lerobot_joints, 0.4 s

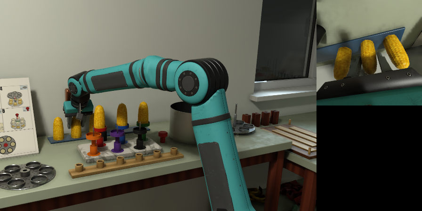R joints -17 14 90 -14 48 27, 872 212 62, 50 -3 -86, 6 100 0, 45. Camera -492 639 505, 83 -50 -24, -51 -86 3
{"j1.pos": -17.3, "j2.pos": 13.8, "j3.pos": 90.0, "j4.pos": -13.8, "j5.pos": 48.3, "j6.pos": 27.4, "grip.pos": 41}

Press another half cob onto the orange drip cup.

{"j1.pos": -17.3, "j2.pos": 13.7, "j3.pos": 89.1, "j4.pos": -13.6, "j5.pos": 49.3, "j6.pos": 27.1, "grip.pos": 27}
